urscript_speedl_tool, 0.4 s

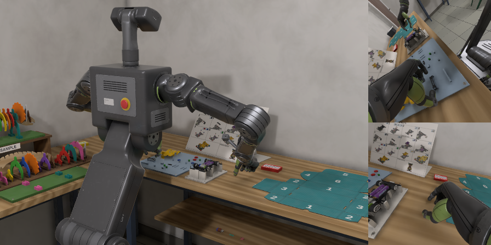R 232 617 1696, -28 86 44, 67 -15 73, 17, tips 15 24 124, 15 70 125, 7 44 74, -10 40 66, -21 39 60. L -163 640 1972, 0 100 0, -79 0 61, 32, tips 15 -15 109, 16 -79 109, 6 -44 74, -10 -41 66, -22 -39 60. Base. Camera 664, 0 23 97, 100 0 0

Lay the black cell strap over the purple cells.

speedl(in_tool([0.000, 0.000, 0.000, 0.00, 0.00, 0.00]), a=5) # right
rq_move(209) # right
set_thumb([0.000, 0.000, 0.000]) # right
set_index([0.000, 0.000, 0.000]) # right
set_middle([0.000, 0.000, 0.000]) # right
set_ring([0.000, 0.000, 0.000]) # right
set_little([0.000, 0.000, 0.000]) # right
speedl(in_tool([-0.002, -0.003, 0.002, 0.00, 0.00, 0.00]), a=5) # left
rq_move(171) # left
set_thumb([0.000, 0.000, 0.000]) # left
set_index([0.000, 0.000, 0.000]) # left
set_middle([0.000, 0.000, 0.000]) # left
set_ring([0.000, 0.000, 0.000]) # left
set_little([0.000, 0.000, 0.000]) # left
set_base([0.000, 0.000, 0.000])
